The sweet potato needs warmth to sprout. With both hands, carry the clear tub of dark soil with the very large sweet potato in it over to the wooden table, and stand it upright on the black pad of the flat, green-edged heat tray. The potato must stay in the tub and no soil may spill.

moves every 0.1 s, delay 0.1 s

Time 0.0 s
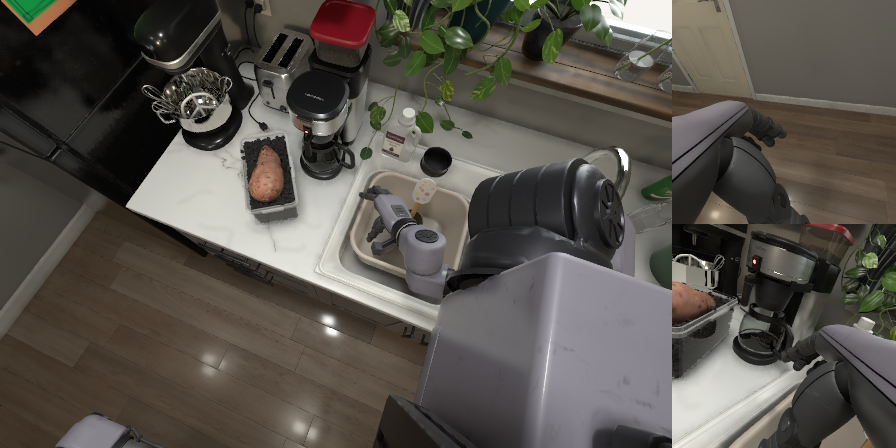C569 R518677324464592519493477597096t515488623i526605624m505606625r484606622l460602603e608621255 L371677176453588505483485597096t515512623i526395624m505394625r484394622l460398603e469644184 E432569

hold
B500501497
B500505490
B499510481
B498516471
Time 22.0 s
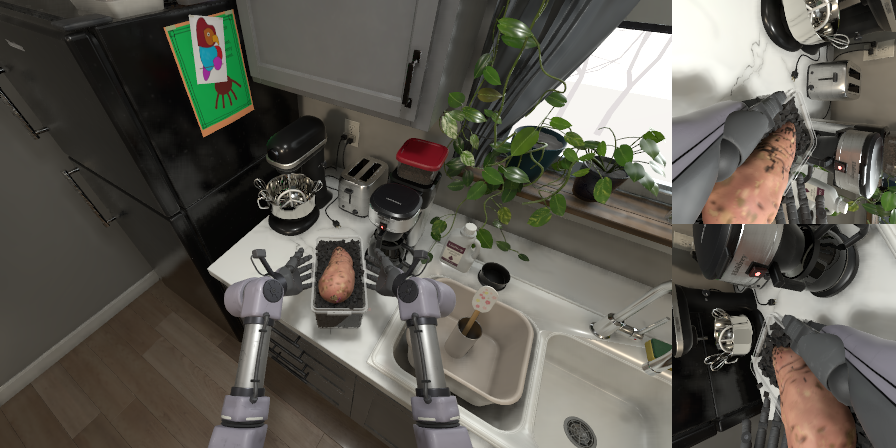C546 R509653364407497536522576561029t556604574i530643597m505653603r480645597l456623585e540642248 L490653364594498535521423439030t556396575i530357597m505346602r480355596l456378585e457641249 E500546

Rr503474521 B489500500
B489500500
Rm500497503r503473521 B489500500
Lr503525521 B489500500
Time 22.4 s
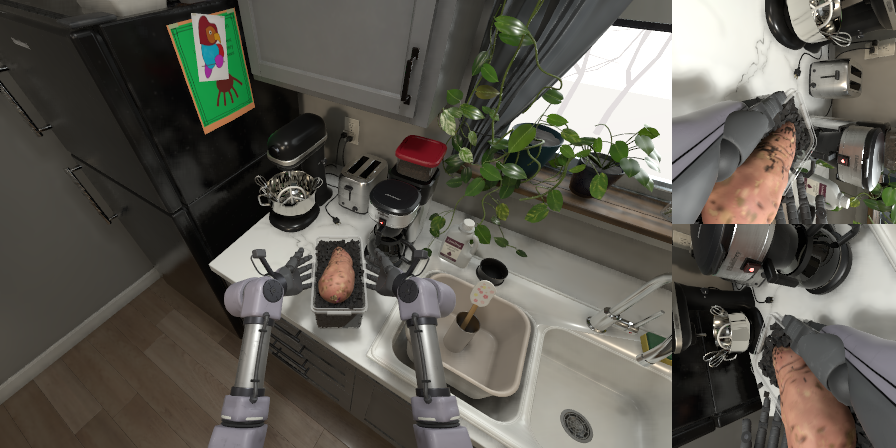C546 R509653364407497536521576561029t556604574i530643597m505652603r480645596l456623585e540642249 L491653364594498535521423439029t556396575i530357597m505347602r480354596l456377584e457641250 E500546

Ll505522518 B489500500
Rr503473522 B489500500
Rr503472522 Lm500503503r503526521 B490500500
Rm500498503 B490500500
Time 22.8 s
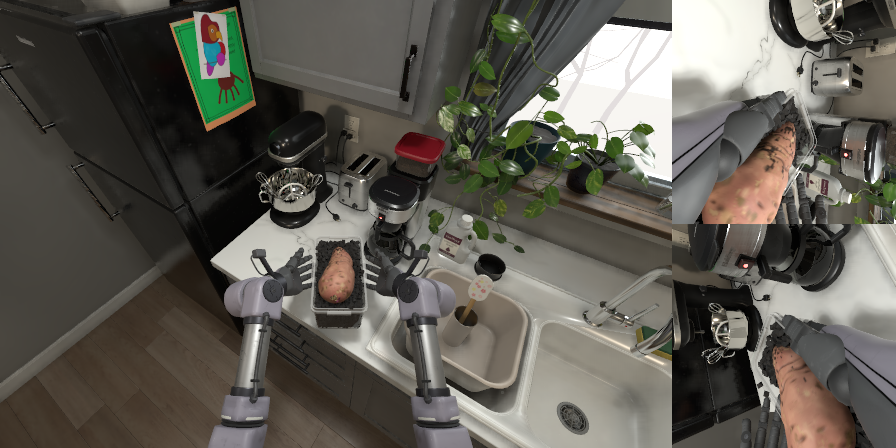C546 R509653364407497536521576561029t556604574i530643597m505652603r480645596l456623585e540642249 L491653364594498535521423439029t556396575i530357597m505347602r480354596l456377584e457641250 E500546

Ll505523518 B490500500
Rm500498503 Lr503527522 B490500500
Rm500498503 B490500500
Rm500498502 B490500500
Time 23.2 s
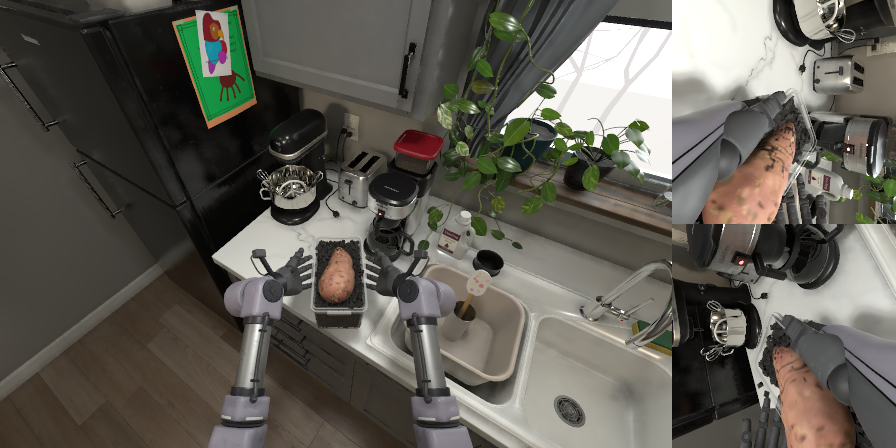C546 R509653364407497536521576561030t556604574i530643597m505654602r480646596l456623585e540642248 L491653364594498535521423439029t556396575i530357597m505347602r480354596l456377585e457641249 E500546

B490500500
B491500500
Rm500496505l505480516 Lr503528522 B492500500
Rm500497503 B492500500
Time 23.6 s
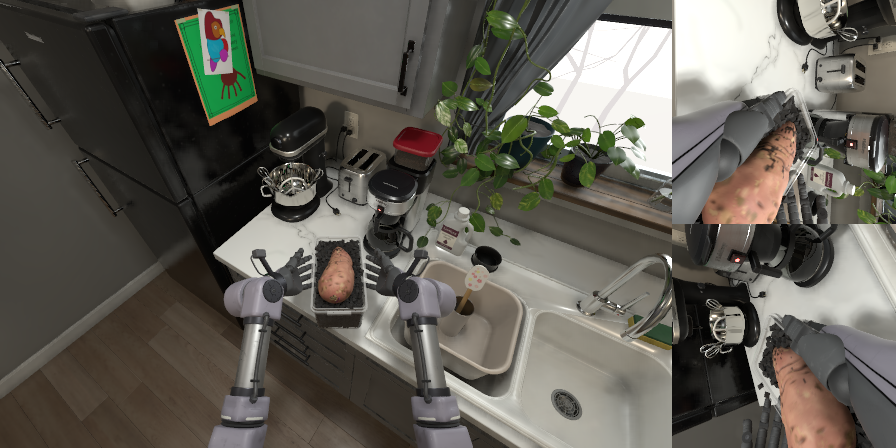C546 R510653364407497536522576561030t556604574i530643597m505654601r480645597l456622585e540642249 L490653364594498535521423439029t556396575i530357597m505347602r480354596l456377585e457641250 E500546

Rm500496504 B493500500
Rm500497502 B493500500
Rm500496503 B494500500
Rm500497502 B494500500
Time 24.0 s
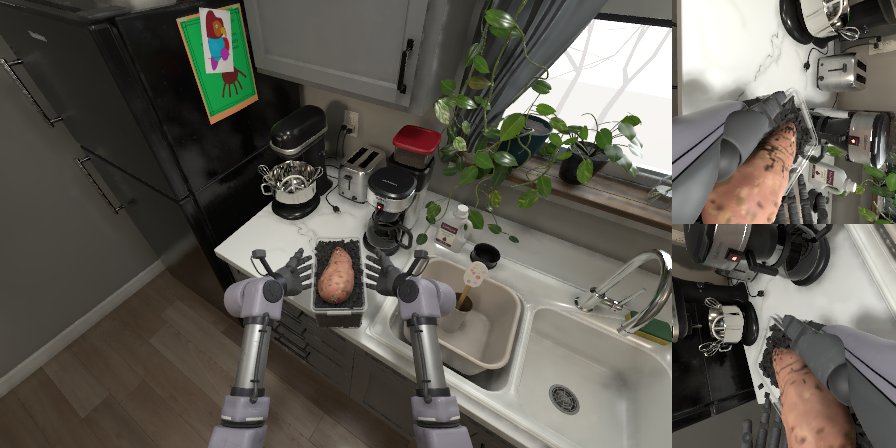C546 R510653364407497537522576561030t556604574i530643597m505654602r480644598l456622586e540642249 L490653364594498535521423439029t556396575i530357597m505347602r480354596l456377585e457641249 E500546

Rm500496503l504481515 Lm500503504 B495500500
Rm500497501 B496500500
Lm500503504 B497500500
Rm500499498 B497500500
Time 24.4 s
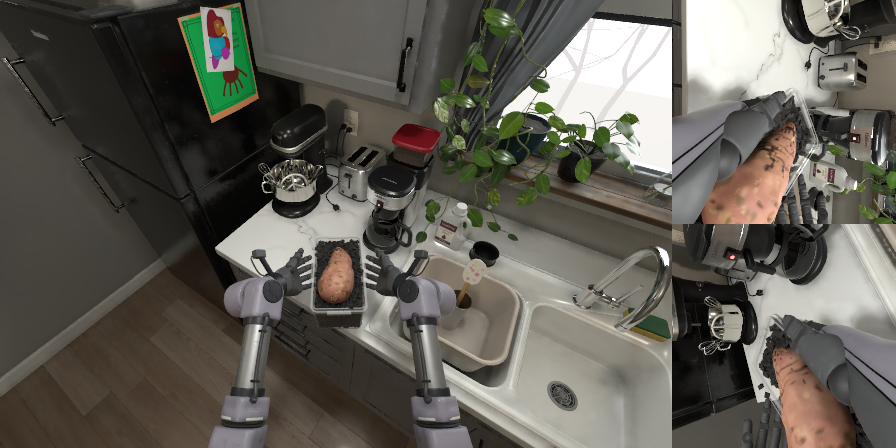C546 R510653364407497537522576561030t556604574i530643597m505653603r480645598l456622585e540642249 L490654364594498535521423439030t556396575i530357597m505346602r480354596l456377585e457641250 E500546

Rr503473521 Lr503528522
Rm500503496 Lm500502503 B498500500
Rm500501501
Rm500501501r503472522 Lm500502502 B497500500
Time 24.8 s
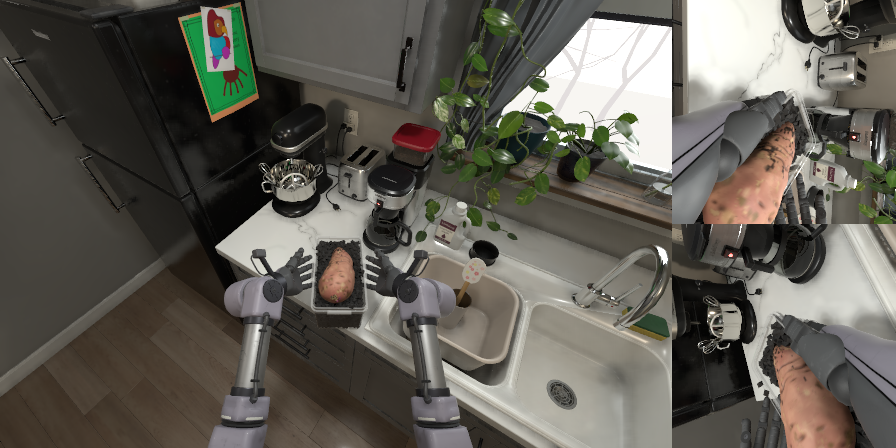C546 R509653364407497536521576561029t556604574i530643597m505653600r480646596l456623584e540642249 L491653364594498535521423439030t556396575i530357597m505346602r480355597l456378585e457641250 E500546

Rm500499503 Lm500504504 B490500500
Rr503471523 B478500500
Rl505479517 Lm500503503 B466500500
Lm500504504r503526520l505521516 B456500500
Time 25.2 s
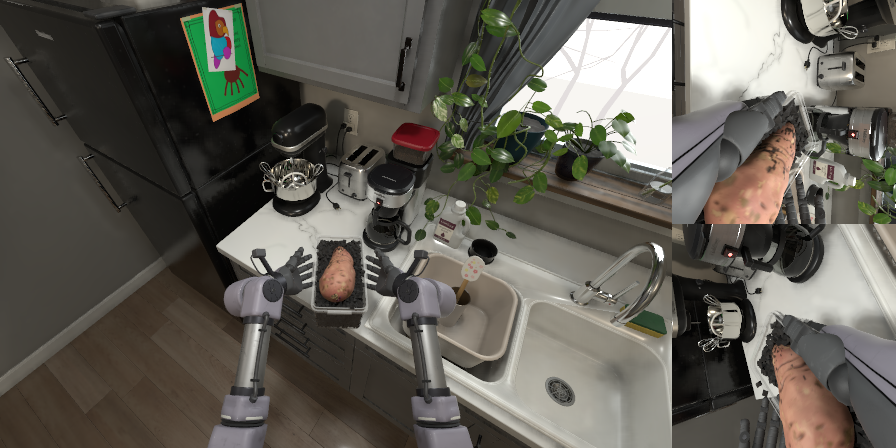C546 R510653364407497536522576561030t556604574i530643597m505655600r480646596l456623584e540642249 L490652365594497535521424439030t556396575i530357597m505346602r480356598l456379586e457641250 E500546

Rm500498503 Lm500502502 B447500500
Rm500497503 Lm500504503 B441500500
Rm500498503l505478518 Lm500502502r503525519l505520515 B438500500
Rm500496504 Lm500504503 B435500500
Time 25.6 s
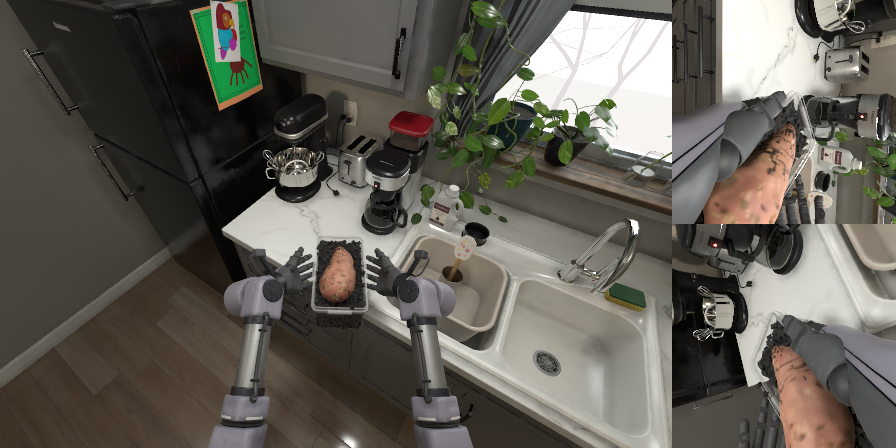C546 R510654364407498536522577561030t556604574i530643597m505655600r480646596l456623584e540642245 L490653364594498535521424439030t556396575i530357597m505347602r480356599l456379586e457641246 E500546

Rm500497503 Lm500502501r503524518l505519515 B434500500
Rm500498502 Lm500502500 B437500500
Rm500497504 Lm500501499 B442500500
Lm500500498r503523518l504518515 B448500500
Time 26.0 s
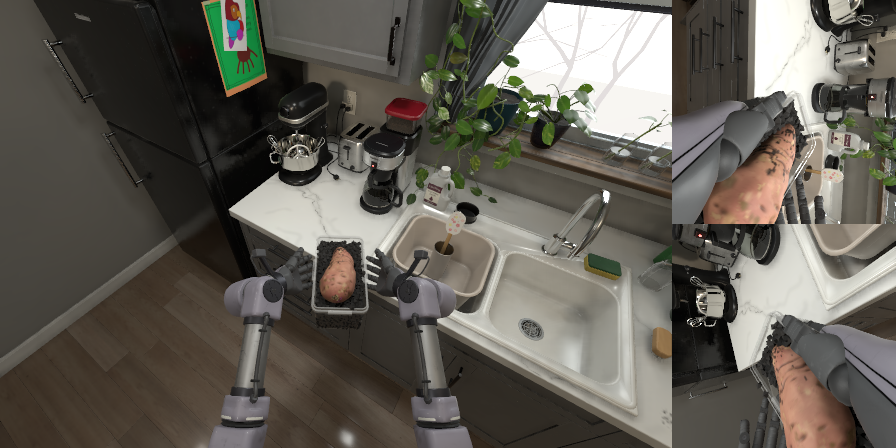C546 R510654364407498536522577560030t556604574i530643597m505654601r480646596l456623584e540642246 L491653364594498535521423439029t556396575i530357597m505348603r480356598l456379586e457641247 E500546

Rm500496504 Lm500501499 B455500500
Rm500497503 Lm500501499 B465500500
Rl505478518 Lm500502500l505520517 B476500500
Rm500498502 Lm500500499r503526521 B487500500
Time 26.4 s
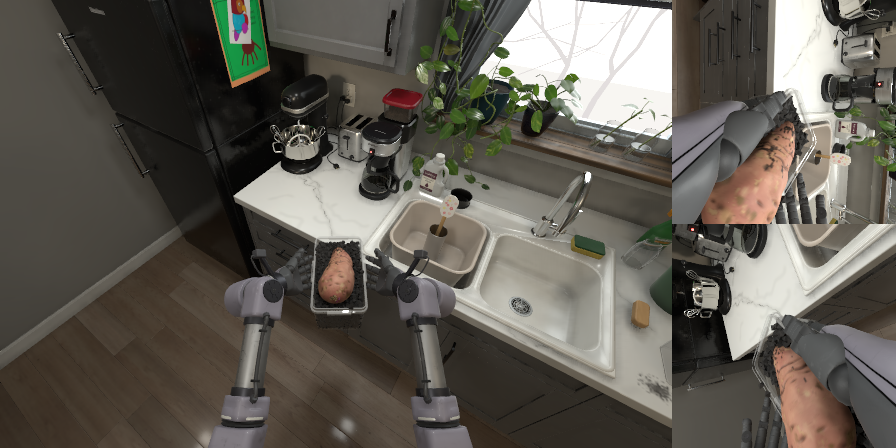C546 R509654364407497536521577560029t556604574i530643597m505653602r480646596l456623585e540642248 L491654364594498535520423440029t556396575i530357597m505348600r480354595l455377584e457641249 E500546

Lm500500501r503527522
Lm500500502 B500500498
B499500495
Rm500498503l505478517 Lr503528523 B498500492
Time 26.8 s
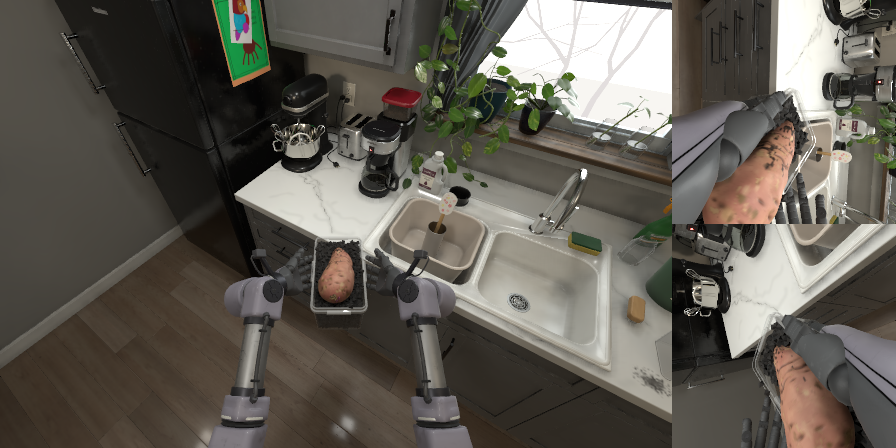C546 R509653364407497536521577561029t556604574i530643597m505653602r480646596l456623585e540642249 L491653364594497535520423439029t556396575i530357597m505347600r480354595l455376584e457641250 E500546

Lm500501502 B497499490
Rm500498502 Lm500502503 B496499488
Lm500502503 B496499486
Lm500502503 B496499485
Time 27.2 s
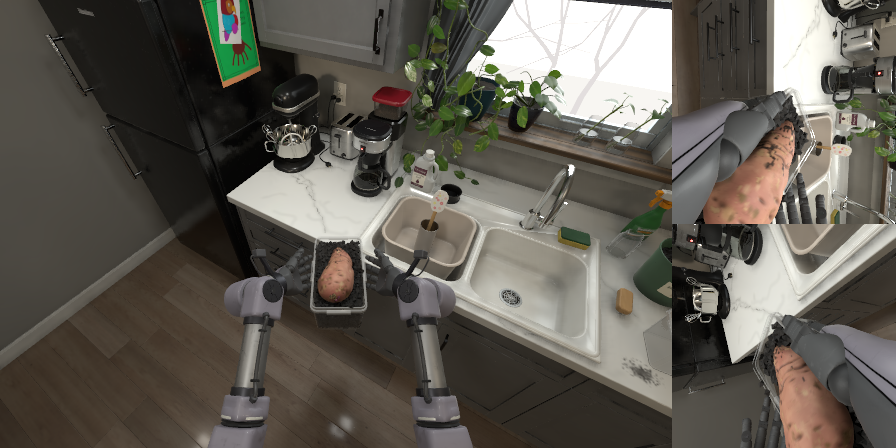C546 R509653364407497536521576561029t556604574i530643597m505653603r480645597l456622585e541642249 L491653364594498535521423439030t556396575i530357597m505346601r480354596l455377584e457641250 E500546

Lm500502503l505521517 B496499484
B495500483
Lm500503504r503529523 B495500483
Ll505521517 B496499484
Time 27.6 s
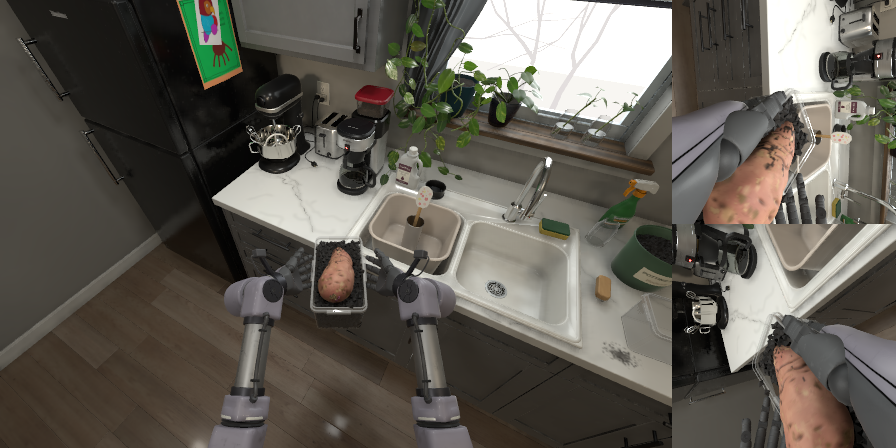C546 R509653364407497536521576561029t556604574i530643597m505653602r480645597l456622585e540642249 L491653364594498535521423439030t556396575i530357597m505346601r480354596l455377584e457641250 E500546

Ll505522517 B496499485
B497499486
Ll505522517 B497499488
B497499490
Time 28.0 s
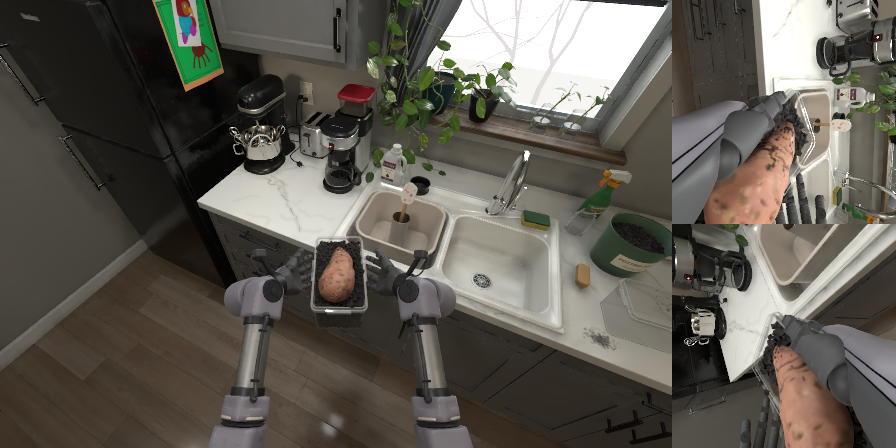C546 R510654364407498536522576561029t556604574i530643597m505653602r480645597l456622585e541642249 L491653364594498535521423439030t556396575i530357597m505346602r480355597l456378585e457641250 E500546

Ll505522517 B498500492
Ll505521517 B499500494
Rm500498503 Ll505521517
Lr503528521 B499500499
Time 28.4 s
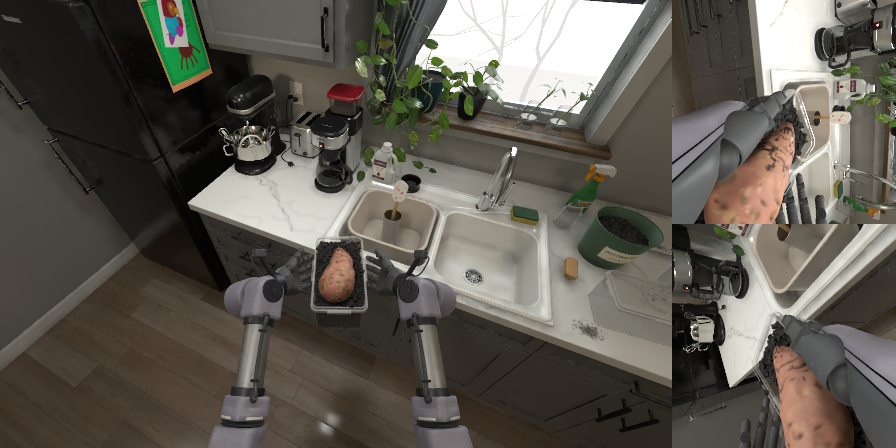C546 R510654364407498536522577561029t556604574i530643597m505653602r480645597l456622585e540642249 L491653364594498535521423439030t556396575i530357597m505347602r480355597l456378585e457641250 E500546

Rm500499502 Ll505521517 B499500498
B499500495
Rm500499502 B498499491
Rm500497503 B497499489
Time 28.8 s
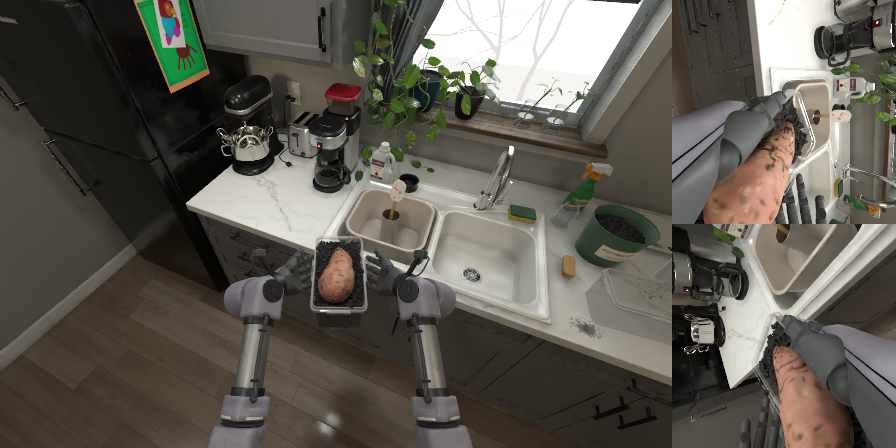C546 R509653364407497536521577561030t556604574i530643597m505654601r480645597l456622585e540642249 L490653364594498535521423439030t556396575i530357597m505347602r480355597l456378585e457641250 E500546

Rm500496504 Ll505520517 B497499487
Rm500494506 B496499486
Rm500493507 Lr503528522 B496499485
Rm500498502r503473520l505480516 Lm500503504 B496499484
